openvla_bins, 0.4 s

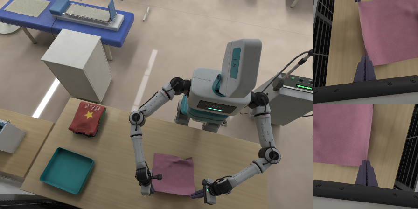R -29 545 1129, 19 69 70, -10 73 -68, 2. L 229 576 1125, -52 54 66, 10 -73 68, 2. Base. Camera 2100, 2 -46 -89

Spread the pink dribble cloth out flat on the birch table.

129 93 106 138 129 128 0 130 93 106 139 129 127 0 128 128 128
